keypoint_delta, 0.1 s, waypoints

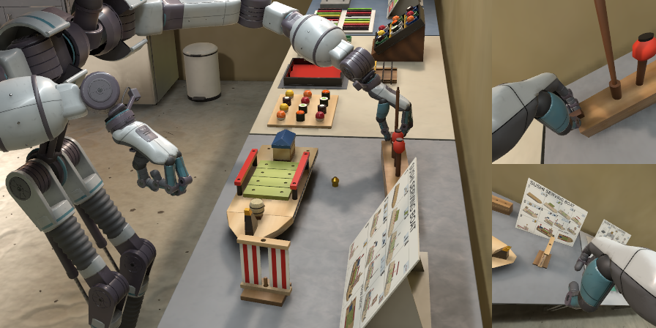R -220 718 1311, 1 100 -1, 85 -1 -53, 16, tips 24 32 133, 26 84 135, 9 54 93. L 409 920 1984, -1 100 -7, -99 0 14, 8, tips 21 -41 153, 33 -70 155, 9 -70 154. Base. Camera 1000, -3 45 89, 100 6 0

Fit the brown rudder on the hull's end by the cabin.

R501500500496499502504499498t500500500i500500500m500500499 L499471501508501499492501502t503476492i498513495m499510495 B500500500
